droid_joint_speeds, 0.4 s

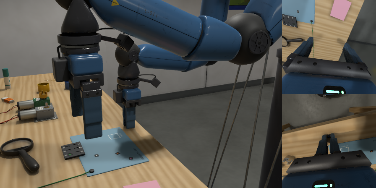R joints -6 -1 102 0 -100 8, 426 -180 14, 0 0 -100, 4 100 0, 13. L joints -10 37 76 0 -113 10, 628 115 182, 0 0 -100, 0 100 0, 94. Torso joints 765. Camera 724 573 380, -39 -86 -31, -91 41 -1

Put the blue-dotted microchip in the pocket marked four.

[0.00, 0.00, -0.06, 0.00, 0.05, 0.00, 0.86, 0.00, 0.01, -0.02, 0.00, 0.01, 0.00, 0.00, -0.001]
